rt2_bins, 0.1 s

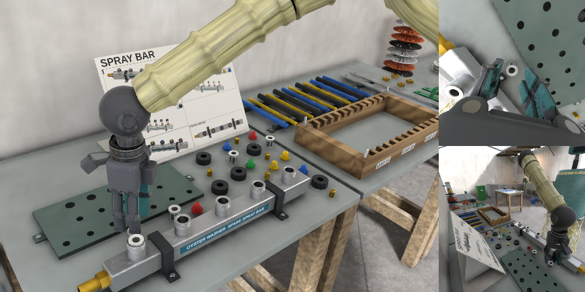R 767 146 70, -1 0 -100, 49 -87 0, 44. Base. Camera 273 530 613, 52 -68 -52, -77 -63 6

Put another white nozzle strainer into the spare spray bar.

0 128 128 123 128 128 128 154 128 128 128
